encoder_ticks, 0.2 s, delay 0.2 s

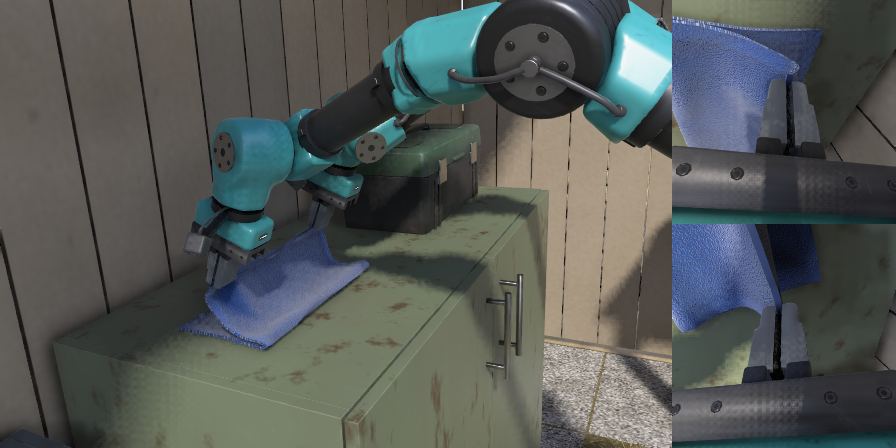R joints -12 46 82 -42 40 136, 796 -171 92, 38 -5 -92, 91 -13 38, 3. L joints -15 53 69 -31 44 113, 834 104 91, 38 -6 -92, 92 -13 38, 3. Camera 394 784 381, 35 -90 -28, -94 -34 -7
1909,2574,2987,1571,2506,3599,3,1873,2656,2829,1701,2548,3334,3

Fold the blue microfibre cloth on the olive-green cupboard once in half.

1931,2661,2862,1596,2528,3544,0,1886,2753,2682,1727,2585,3287,0
